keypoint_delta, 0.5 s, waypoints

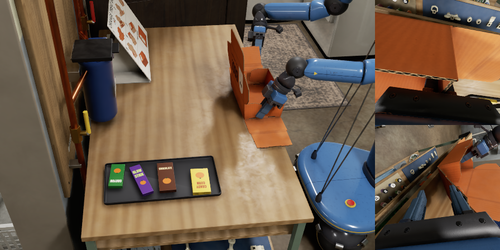R 308 982 1612, -12 53 -84, -7 -85 -52, 52. L 282 1019 1272, -48 88 -6, 11 0 -99, 7. Base. Camera 1822, 1 65 76, 100 -1 0

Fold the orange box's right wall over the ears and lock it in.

R442513514513503501518504499 L504514499499499506500499493 B500500500
